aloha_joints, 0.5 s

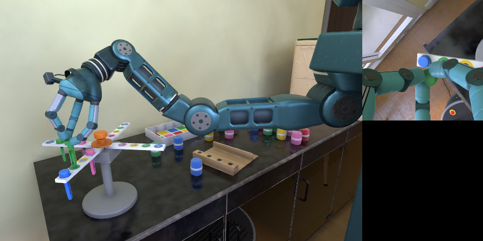R joints -61 79 58 50 -84 146, 269 636 279, -21 44 -87, 37 -79 -48, 12, tips 0 -7 146, 15 9 151, -15 9 151. Torso joints 375. Base. Camera -291 598 475, 87 -39 -32, -42 -91 -4
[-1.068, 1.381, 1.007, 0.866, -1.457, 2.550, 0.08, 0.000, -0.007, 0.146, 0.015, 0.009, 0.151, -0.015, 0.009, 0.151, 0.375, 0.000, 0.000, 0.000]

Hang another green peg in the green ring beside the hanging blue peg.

[-1.067, 1.335, 1.041, 0.867, -1.451, 2.542, 0.00, 0.000, -0.007, 0.146, -0.002, -0.001, 0.141, 0.002, -0.001, 0.141, 0.375, 0.000, 0.000, 0.000]
